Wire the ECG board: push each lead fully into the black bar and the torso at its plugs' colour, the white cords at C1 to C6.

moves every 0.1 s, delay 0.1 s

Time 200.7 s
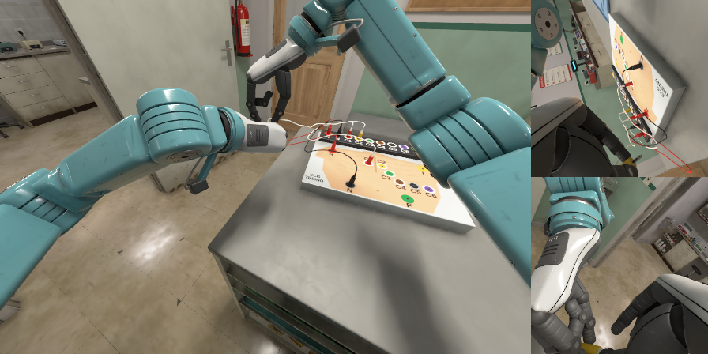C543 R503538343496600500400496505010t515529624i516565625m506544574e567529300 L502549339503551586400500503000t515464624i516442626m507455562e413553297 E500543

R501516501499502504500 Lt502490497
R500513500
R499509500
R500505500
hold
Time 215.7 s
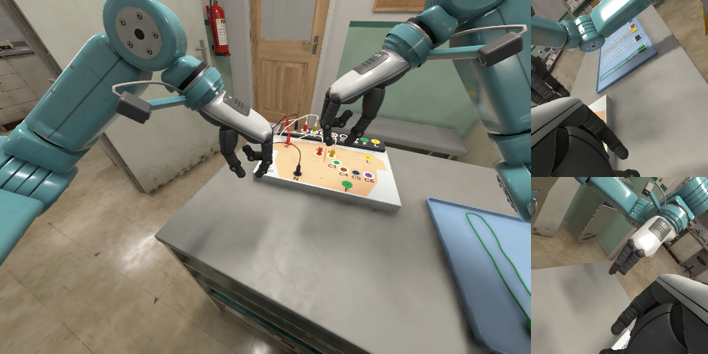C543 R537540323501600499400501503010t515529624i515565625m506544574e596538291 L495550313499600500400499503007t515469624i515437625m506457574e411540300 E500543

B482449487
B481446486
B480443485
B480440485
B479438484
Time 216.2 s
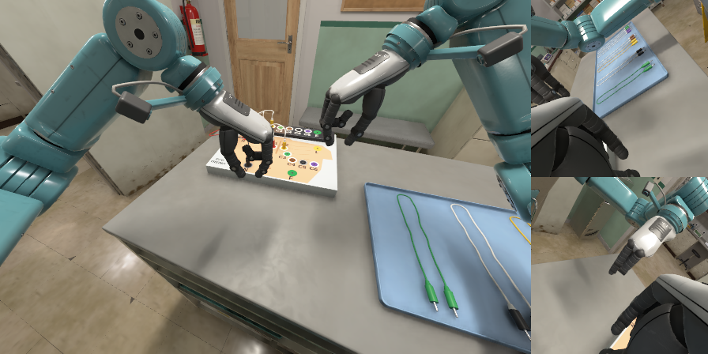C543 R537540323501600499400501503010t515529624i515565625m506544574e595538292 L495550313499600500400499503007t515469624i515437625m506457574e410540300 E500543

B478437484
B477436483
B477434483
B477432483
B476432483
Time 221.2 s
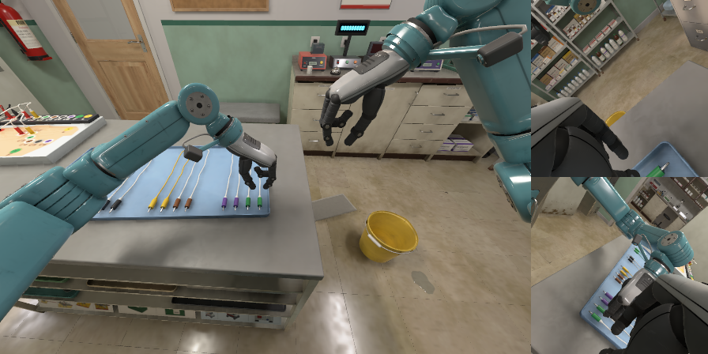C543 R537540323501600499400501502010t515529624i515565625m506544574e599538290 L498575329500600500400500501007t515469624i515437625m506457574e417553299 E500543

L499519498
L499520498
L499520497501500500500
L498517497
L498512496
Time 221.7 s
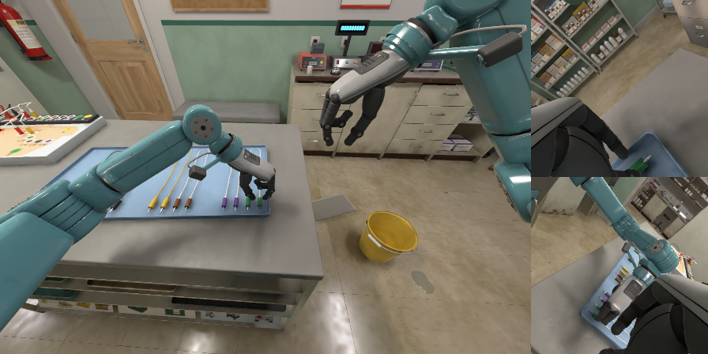C543 R537540323501600499400501503010t515529624i515565625m506544574e599538290 L498585327500600500400500500007t515469624i515437625m506457574e415558297 E500543

L499509496
L500506496
L500503498
L499501499
hold
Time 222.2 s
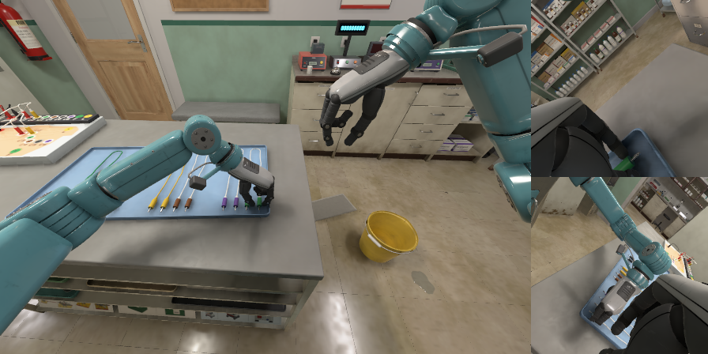C543 R537540323501600499400501503010t515529624i515565625m506544574e599538290 L497588326500600501400500501007t515469624i515437625m506457574e414561295 E500543

Lt499496500i500504500
hold
Lt500496500i501505500
Lt500496500i500505500
Li500501500
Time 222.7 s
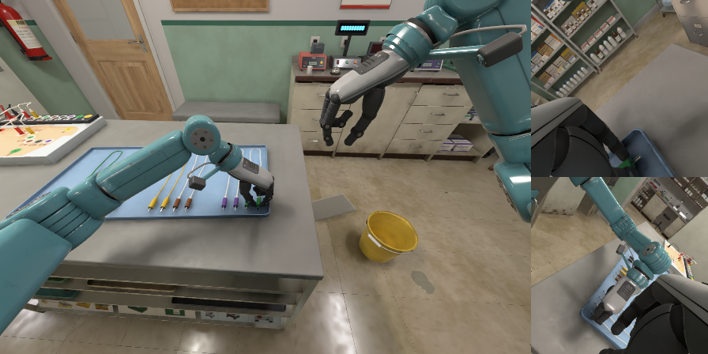C543 R537540323501600499400501503010t515529624i515565625m506544574e599538290 L497588326500600501400500501002t515466624i516440625m506457574e413561295 E500543

Lt500499500i500503499
Lt501495498i501507497m500500498
Lt501491497i502511496m500500497
Lm500500497
Lt501490497m500500497
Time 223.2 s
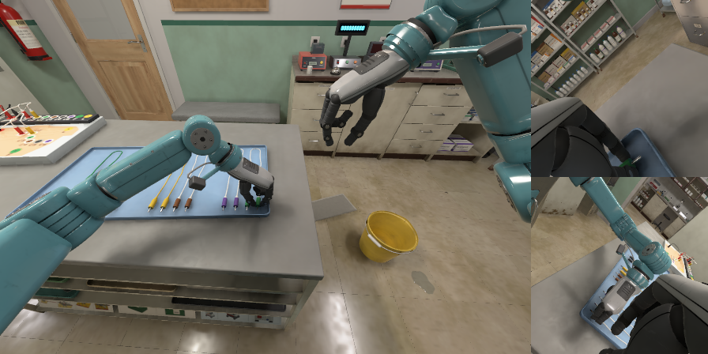C543 R537540323501600499400501503010t515529624i515565625m506544574e599538290 L497588326500600501400500501000t515465624i516443625m506456573e413561295 E500543

Lm500500497
Lm500500497
Lm500500497
L500500500
L500497500m500500497
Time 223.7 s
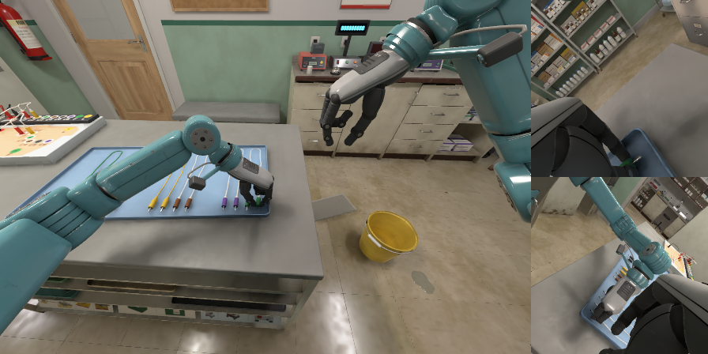C543 R537540323501600499400501503010t515529624i515565625m506544574e599538290 L497588326500600501400500500000t515464624i516443625m506456568e413561295 E500543

L501492500e499493502
L501483500m500500497
L500476501
L501470502506500500500m500499497
R499500501 L503467503512501500500
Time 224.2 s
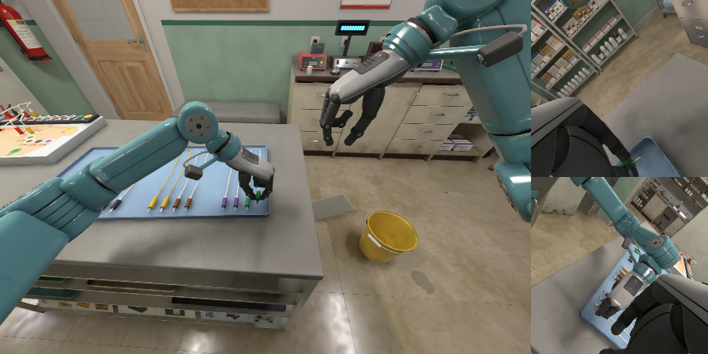C543 R537540323501600499400501502010t515529624i515565625m506544574e599538290 L497581326500600502400500500000t515464624i516443625m507456564e414557297 E500543

R493499503 L504468505520501500500
R485498507501500500500 L505472506525500500500
R475497512 L504475507528500500500
R468496515502500500500 L504476507528501500500
R465495516 L505477507528501500500
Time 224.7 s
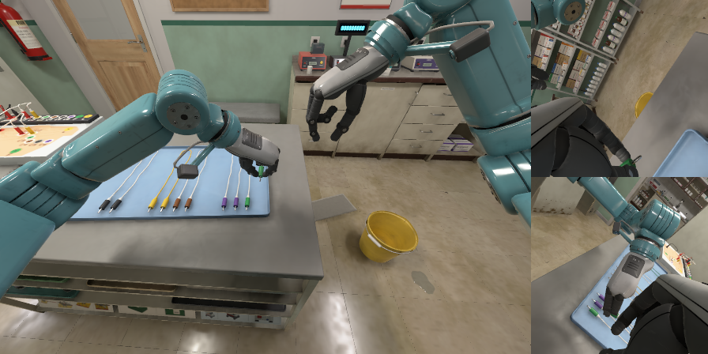C543 R529539327501600499400501502010t515529624i515565625m506544574e594537293 L499565331501591542400500501001t515464624i516443625m507455563e412549298 E500543

R465495516 L505478508528500500500
R465495516502500501500 L504479507526500500500
R465496516 L504482506523501500500
R468496515502501500500 L504486505519501500500
R472496514502501500500 L503489505515500500500
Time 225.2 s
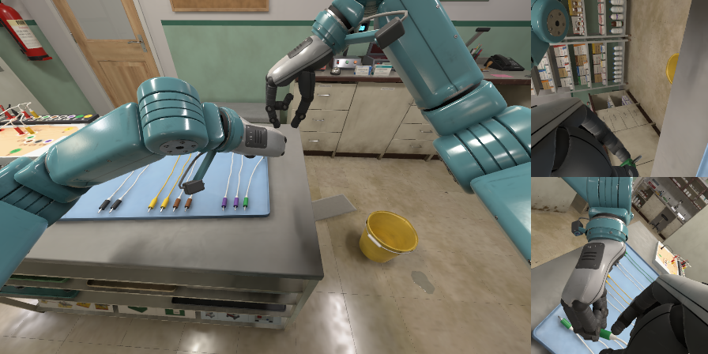C543 R511536336500600501400500502010t515529624i515565625m506544574e577531299 L502553336502562578400500503001t515464624i516443625m507455563e411547298 E500543

R479497510 L502492503511500500500
R486498506 L501494502507500500500
R494499503
R498500501501500500500 L500499501501500500500
hold
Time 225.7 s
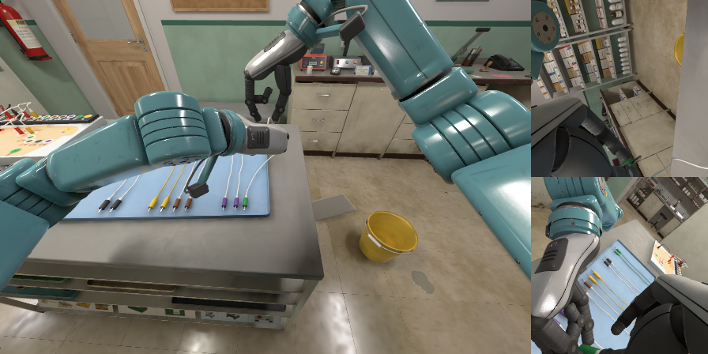C543 R503535340501600503400500503010t515529624i515565625m506544574e567527300 L503549337502551586400500503001t515464624i516443625m507455563e411548298 E500543

hold
hold
hold
hold
hold
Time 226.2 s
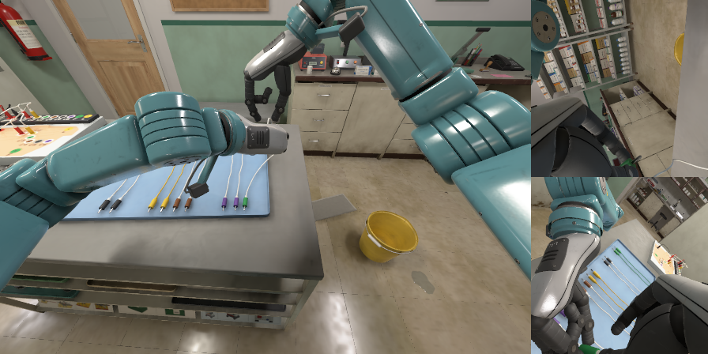C543 R503535340501600503400500503010t515529624i515565625m506544574e567527300 L503549337502550586400500503001t515464624i516443625m507455563e411548298 E500543

hold
R501505501499501503500
R502511503497502505500
R503516503496503505500 Lt502490497i501508498
R502517503496503505500
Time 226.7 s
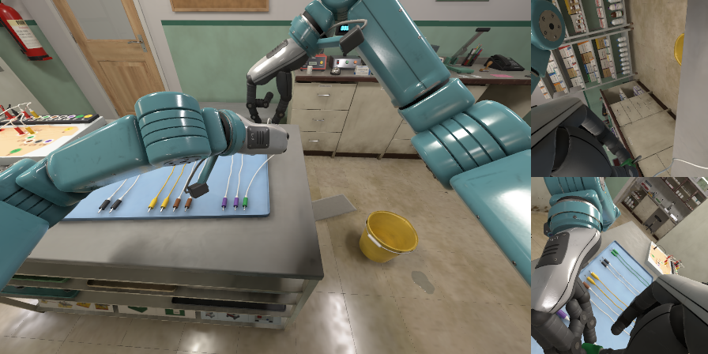C543 R503537341497600502400497504010t515529624i515565625m506544574e569530300 L503549337502550586400500503001t515464624i516443625m507455563e411548298 E500543

R501516501
R500513500 Lt501490497i501510497
R500508500
R500504500
R500502500
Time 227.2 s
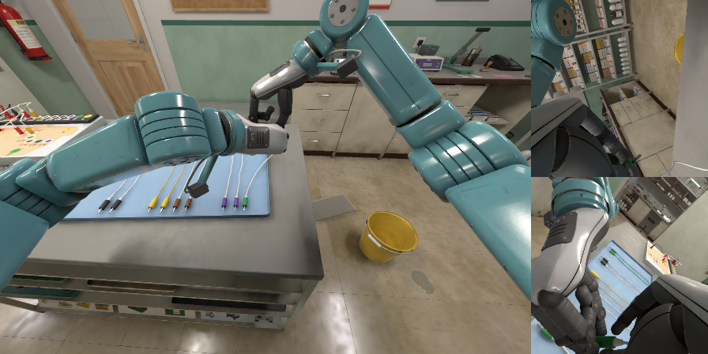C543 R503545341492600498401493507010t515529624i515565625m506544574e572536300 L503549337502550586400500503000t516464624i516442626m507455562e411548298 E500543

hold
hold
Rt500505500i500495500
hold
Ri500495500
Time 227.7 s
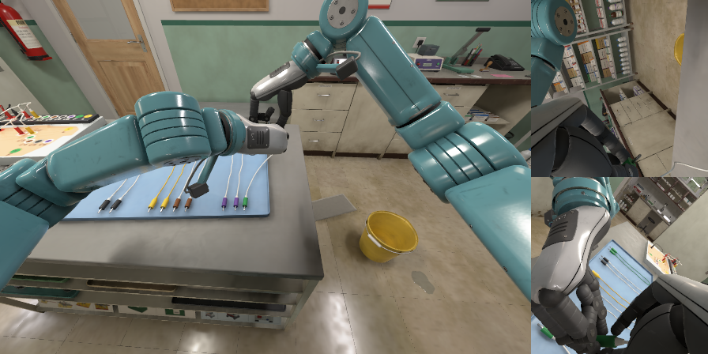C543 R503545341492600498401493507009t515530624i515564625m506544574e572537300 L503549337502550586400500503000t516464624i516442626m507455562e411548298 E500543

Rt500504500i500495500
Rt500504500i500495500
Rt500504500i500500499
Rt501505499i501493498m500500499
Rt501510496i502488495m500500497
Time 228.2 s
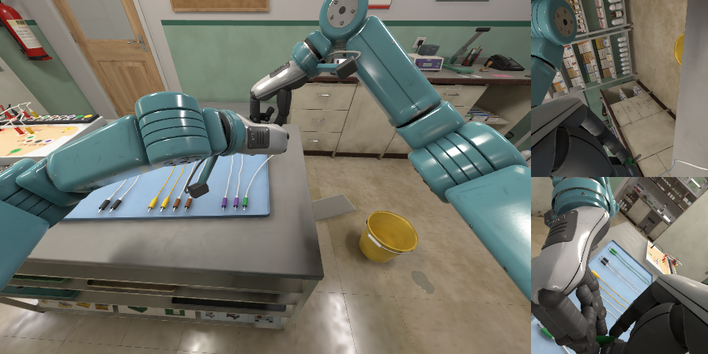C543 R503545341492600498401493507001t515535625i516559626m506544574e572537300 L503549337502550586400500503000t516463624i516442626m507455562e411548298 E500543

Rt502515494i503483494
Rm500500497
Rm500500497
Ri503484494m500500497
Rm500500497
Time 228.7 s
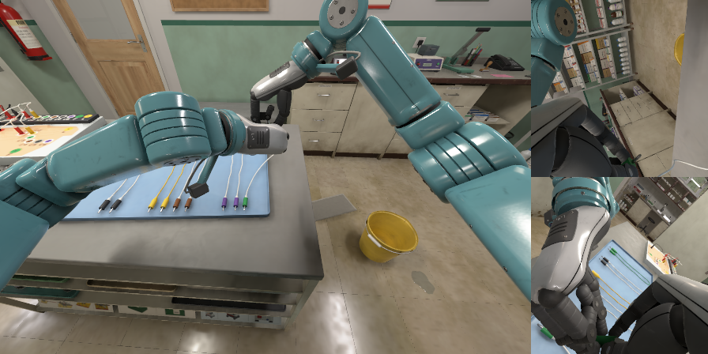C543 R503545341492600498401493507000t515536624i516558625m506544570e572537300 L503549337502550586400500503000t515463624i516442626m507455562e411548298 E500543

hold
Rm500500497 L500500500t500491497i502511496
hold
Rm500500497
Lt500493498i501508497
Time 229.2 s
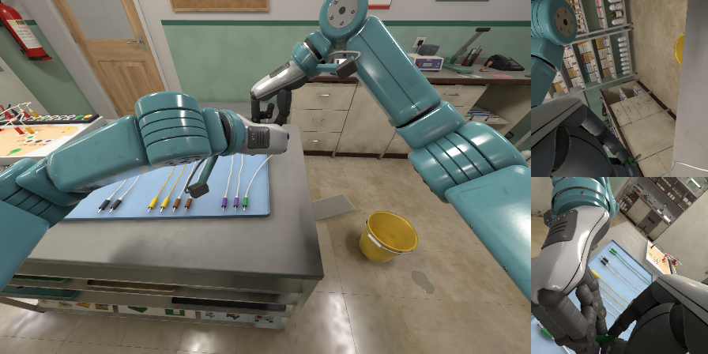C543 R503545341492600498401493507000t515536624i517558625m506544566e572537300 L503549337502550586400500503000t515463624i516442626m507455562e411548298 E500543

Rm500501497 Lt500498499i500503499
Lt500501500i500499500
Lt500501500i500499500
Lt500502500i500499500
Lt500503500i500498500
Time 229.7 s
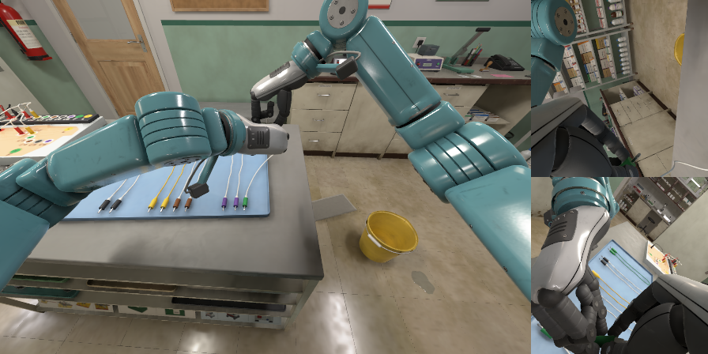C543 R503545341492600498401493507000t515536624i517557625m506545563e572537300 L503549337502550586400500503002t515464624i516440626m507455563e411548298 E500543

Lt500505500i499496500
Lt500503500
Lm500500502
Lt500501500
Rt502510497i500489496 L500500499i500500499m500501507
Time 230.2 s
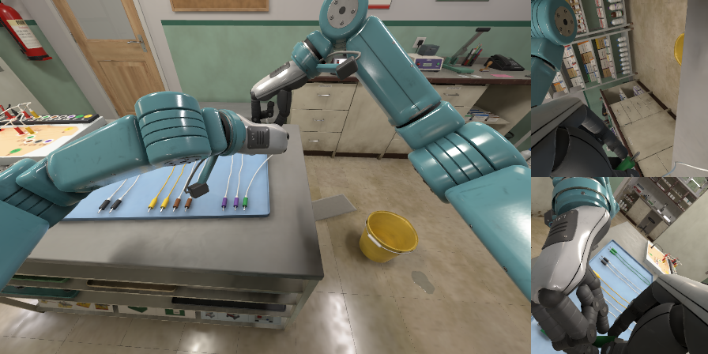C543 R503545341492600498401493507000t515536624i517557625m506545563e572537300 L503549337502550586400500503008t515469624i515436626m507455563e411548298 E500543

Rt502506498i499493498 L500497494m500501504
Ri500493498 L499494488i500501500m500501507e499492501
Rm500500501e503498499 L496493480m500500505
L491499476i500501500m500500505
R505499500 L480518482499500500500
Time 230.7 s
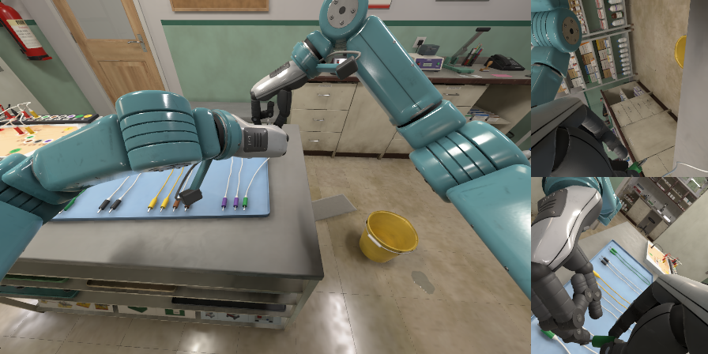C543 R503545341493600498401493507001t516535624i516558626m506545563e572536300 L501547331503550586400501503008t515469624i515436626m507457572e410545298 E500543

R510500499 L471536493496500501500
R519500499t501508498i501492497 L475539501486500501500
R529500499i501491497m500500499 L484531503477499500500t500501500
R536500498 L493520503472499500500
R538501498t501509497 L498514503471499500500
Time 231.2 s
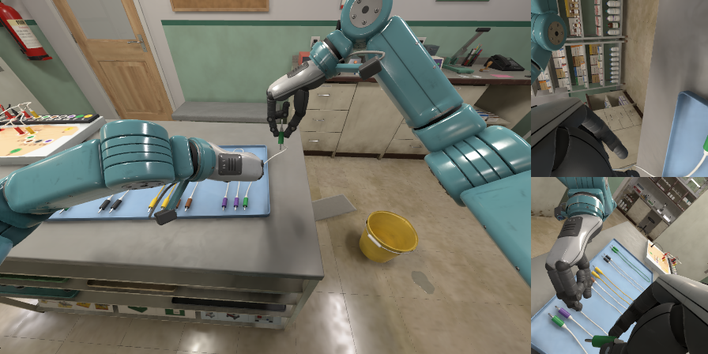C543 R511545341492600498401493507001t516535624i516557625m506545563e578538299 L491562328502565576400500502008t515469624i515436625m507457574e399551291 E500543

R536500498t501510497 L500512504471499499500
R532500499i502491497 L500512504471499499500t500499500i500501500
R524500499i502490497 L500512504472500500500t500497499i500504499
R515500499t501510497 L500512504473500500500t500499500i500501500
R507500499 L500510504476500500500t500498500i500502500
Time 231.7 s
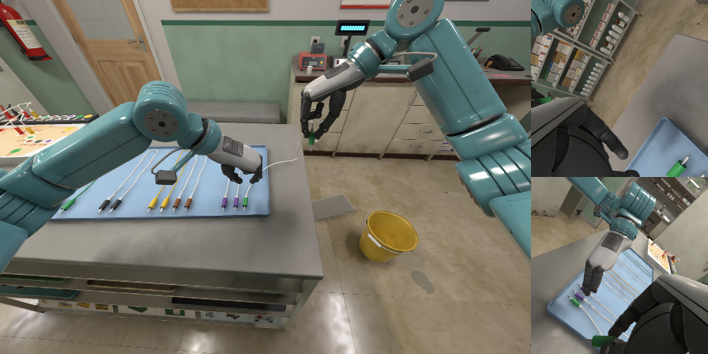C543 R529545339492600498401492507001t516535624i516558626m506545563e589540295 L490571329500596528400500501006t515469624i515438625m507457574e403549294 E500543

Rt501511497i501489496 L500509503481499500500t501495499i501505499m500500498
L500507502487499500500t500501501i500499500m499500501
L500505501491500500500
Rt501512496i502488496
hold
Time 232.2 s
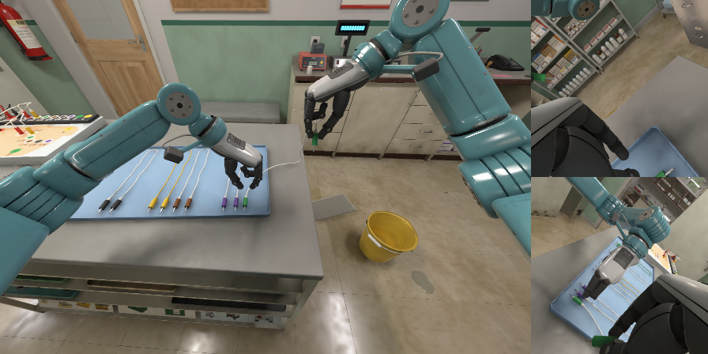C543 R530545339492600498401493507001t516535624i516557625m506545562e590540294 L490575329500600500400500501006t515469624i516438625m506456574e409551297 E500543

hold
Rt501512496
Rt501513496i502487495 L499504500500500500500
L498511499500501500500
Ri503486495 L498517498500502500500
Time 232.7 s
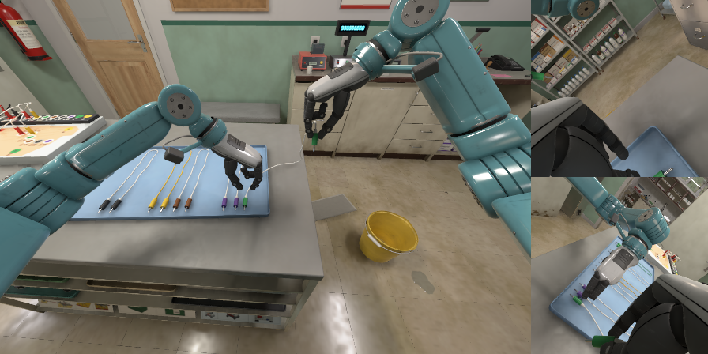C543 R530545339492600498401493507001t516535624i516557626m506545562e590540294 L490576329500600500400500501007t515469625i516438625m506456575e409551296 E500543

Rt501514495 L497520498500503500500
Ri502486495 L498520498
Rt501515495 L499518497500501500500
L499514496e496505496
Rt502514495 L500511496e496502497
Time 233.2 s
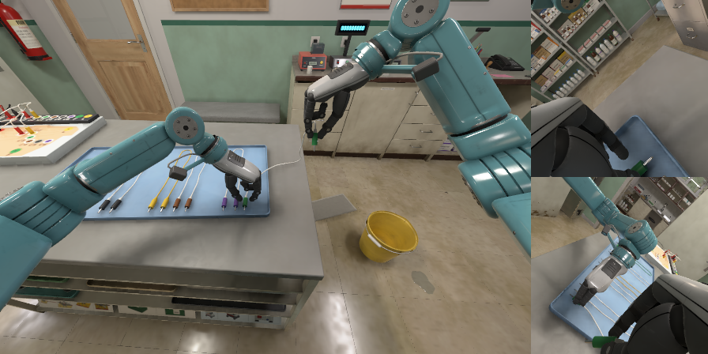C543 R530545339492600498401493507000t515536624i516557626m506545562e590540294 L489586327500600500400500504007t515469625i516438625m506456575e408556294 E500543

L500508496
L500505497
hold
hold
Lt501496500i500501501
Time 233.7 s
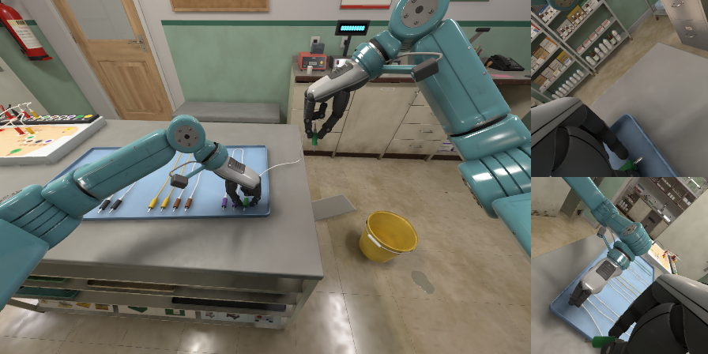C543 R530545339492600498401493507000t515536624i516557626m506545562e590540294 L489589326500600500400500504007t515469625i516438625m506456575e407557294 E500543

Lt500494500i500504501
Li500505500
Lt500494500i501507500
Lt501499499
Lt501495498i501506498m500500499
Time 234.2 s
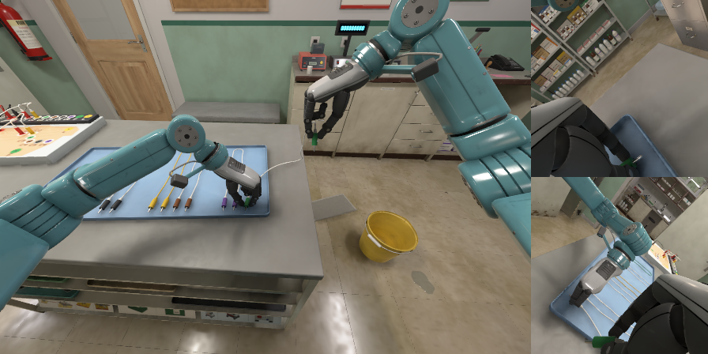C543 R530545339492600498401493507000t515536624i516557626m506545562e590540294 L489588326500600500400500504001t515465625i516441627m506456575e407557294 E500543

Lt501491497i502510496m501500497
Lt501488496i502511495
Lm500500497
Lt501488496m500500497
Lm500500497
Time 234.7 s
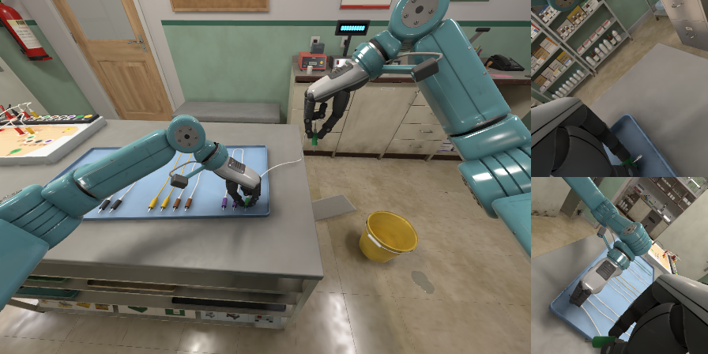C543 R530545339492600498401493507000t515536624i516557626m506545562e590540294 L489588326500600500400500504000t515464624i516442626m506456571e407557294 E500543

Lt501489497m500500497
hold
Lm500500497
L500499500
L500495500m500500497
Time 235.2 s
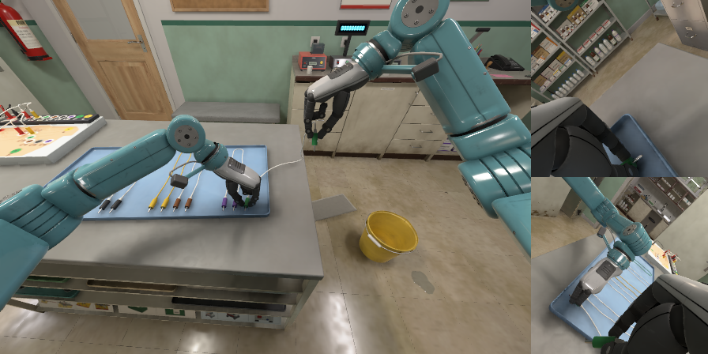C543 R530545339492600498401493507000t515536624i516557626m506545562e590540294 L489588326500600500400500504000t515464624i516442626m506456567e407557294 E500543

R504499503501502500500 L500487500500501499500
R511499508503504499500 L500478500m500500497
R519499515505507498500 L503471504503501499500
R526498521508510497500 L509466512508503499500
R531498524509512496500 L517463523514505498500
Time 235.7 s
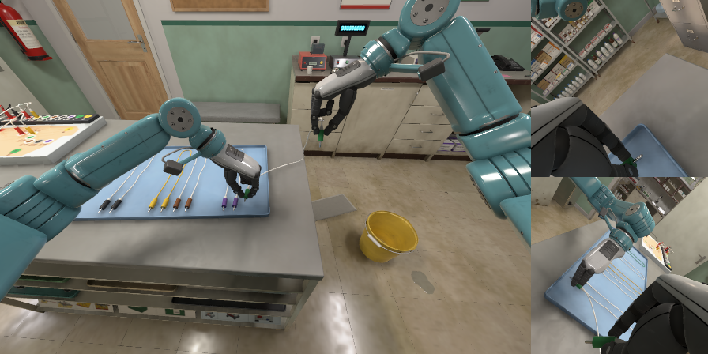C543 R536545344495600504401494515000t515536624i516557626m506545562e592540293 L490578327501600503400501506000t515464624i516442626m507456563e407554295 E500543

R533498525510513495500e517491492 L524462532520507496500
R533498526510513495500e515493492 L528463538524508495500
R533498526510512495500 L529464541526508494500
R532498526510512495500t503515495i503484494 L529464542527509494500
R532499526510513495500 L529464542528509494500
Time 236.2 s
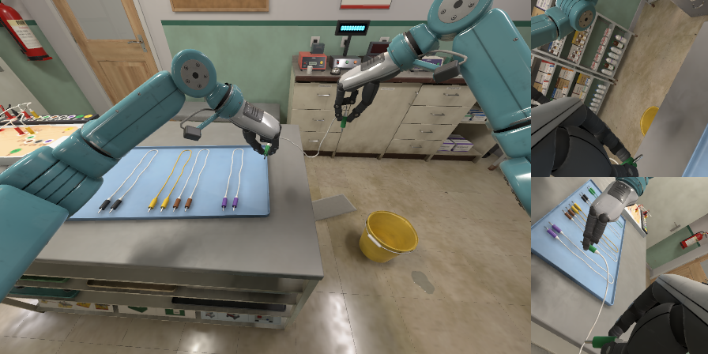C543 R554544358506598521407498536000t515536624i516557626m506545562e599537290 L504558347513591540402505521000t515464624i516442626m507456563e419545301 E500543

R532499526510513496500 L528466541527508495500
R532499526510512496500 L525470537524507495500
R532498526510512495500 L521474532520506496500
R532498526510513495500 L517479526517505496500
R530498525510512495500 L513484520513504497500
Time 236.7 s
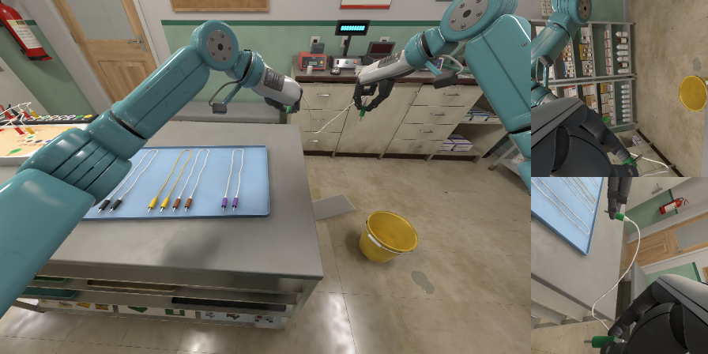C543 R572543372521591535417498556000t515536624i517557626m506545562e603536287 L518541367528566570407502536000t515464624i516442626m507456563e433539304 E500543

R528499523509511496500 L509490514509502498500
R522499518507509497500 L505494508506501499500
R515499513505506497500 L502497503
R508499507503504498500t502513496i502487495 L500499501
R503500503t502508498i501491497
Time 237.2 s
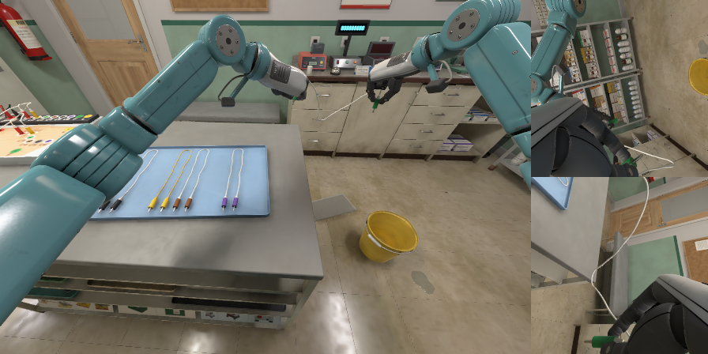C543 R585542381532585541427495568000t515536624i517557626m506545562e603535287 L522537372532556576408500539000t515464624i516442626m507456563e438538304 E500543

R501500501501500500500t501506498i500493497
R500500500i500493498m500500501
hold
Rt501508498
hold
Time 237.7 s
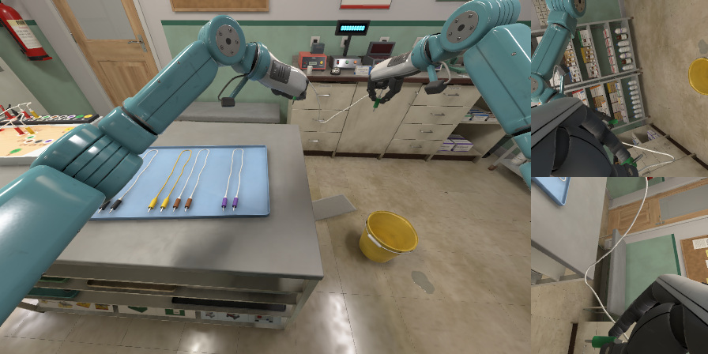C543 R586542382533584542428495569001t516535624i516558626m506545563e603536287 L522537372532556576408500539000t515464624i516442626m507456563e438538304 E500543

hold
hold
B501502501
B502506501
Lt502488496i501511497m500499500 B503510502
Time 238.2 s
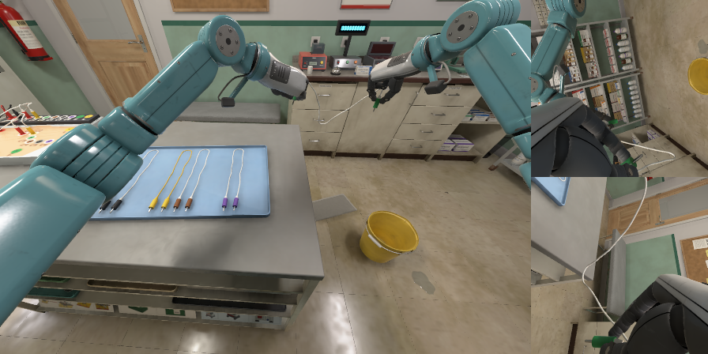C543 R586542382533584542428494569001t516535624i516558626m506545563e603536287 L522537372532556576408500539000t515464624i516442626m507456563e438538304 E500543

B505515504
B506520505
B508524506
B509528507
B510532508
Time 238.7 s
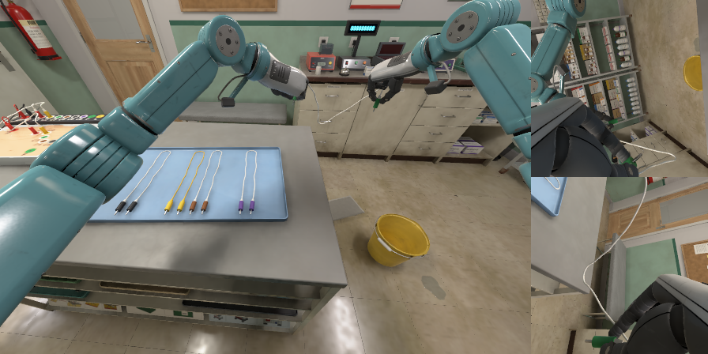C543 R586542382533584542428495569001t516535624i516558626m506545563e605536286 L522537372532556576408500539000t516463624i516442626m507455563e440538304 E500543

B511536509
B513540510
B514544511
B515547511
B516550512
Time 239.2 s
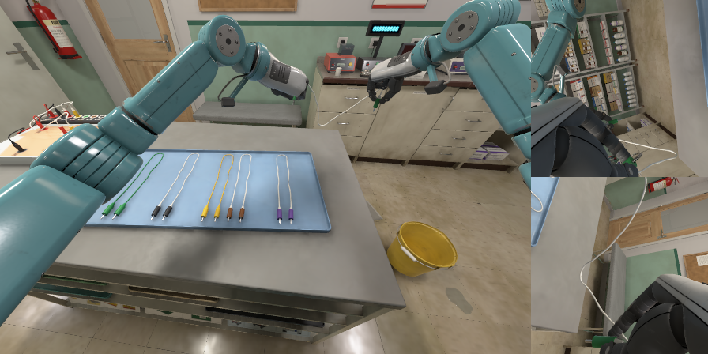C543 R586542382533585542428495569001t516535624i516558626m506545563e606536285 L522537372532556576408500539000t516463624i516442626m507455563e441538303 E500543

B517553513
B517556514
B518559515
B519562515
B520564515
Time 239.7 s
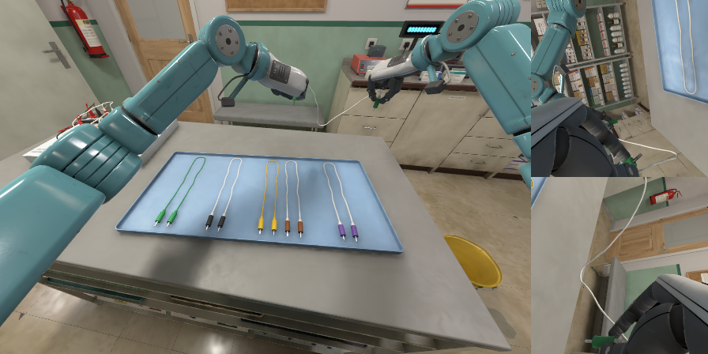C543 R586542382533584542428495569001t516535624i516558626m506545563e603536287 L522537372532556576408500539000t516463624i516442626m507455563e438538304 E500543

B520565516
B521566517
Lt501489497i502512496 B521567517
B521569517
B521569517
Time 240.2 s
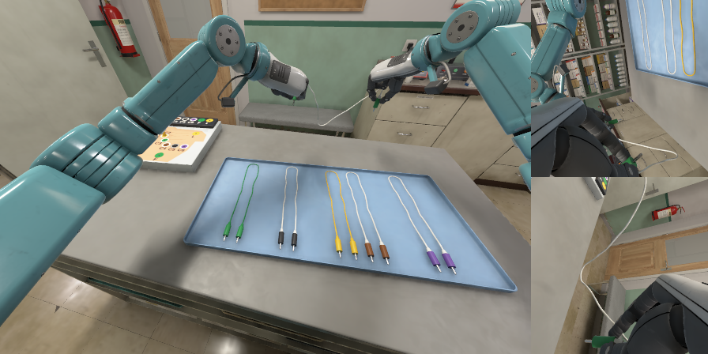C543 R586542382533584542428495569001t516535624i516558626m506545563e603536287 L522537372532556576408500539000t516463624i516442626m507455563e438538304 E500543

B522569517
B522569517
Rt500507498 B521569517
B521569517
B521568517
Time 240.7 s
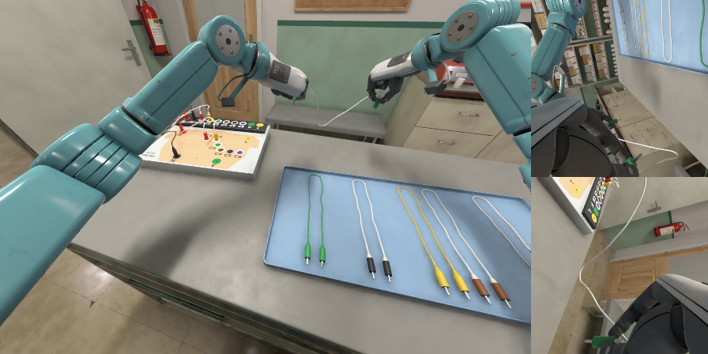C543 R586542382533584542428495569001t515535624i516558626m506545563e608536285 L522537372532556576408500539000t516463625i516442626m507455563e442538303 E500543

B521566516
B520565516
B520563516
B519561515
B518558514
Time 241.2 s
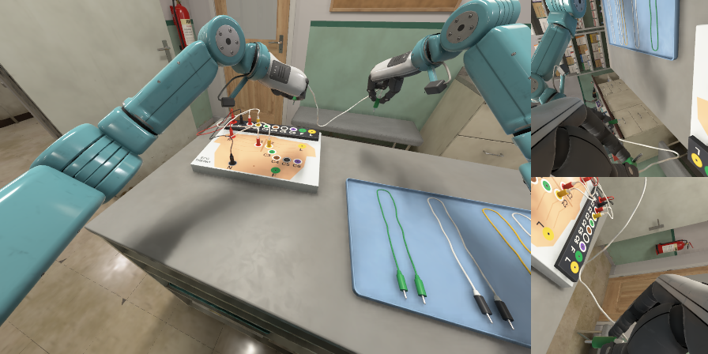C543 R586542382534584542428495569001t515535624i516558626m506545563e607536285 L522537372532556576408500539000t516463625i516442626m507455563e442538303 E500543

B517556514
B517553513
B516550512
Lt500489496 B515546511
B513543511
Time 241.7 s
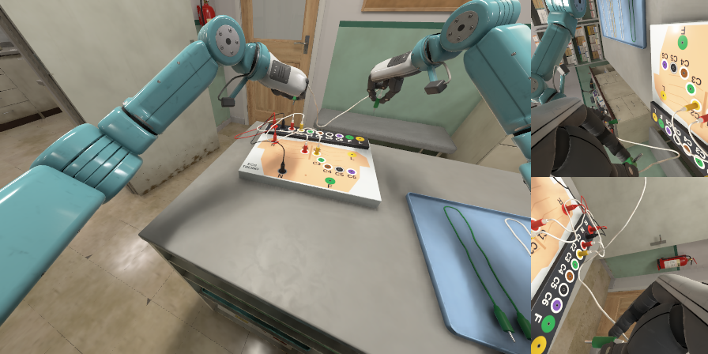C543 R586542382534584542428495569001t515535624i516558626m506545563e604536287 L522537372532556576408500539000t516463625i516442626m507455563e438538304 E500543

B512539510
B511535509
B510531508
B509528507
B508523505
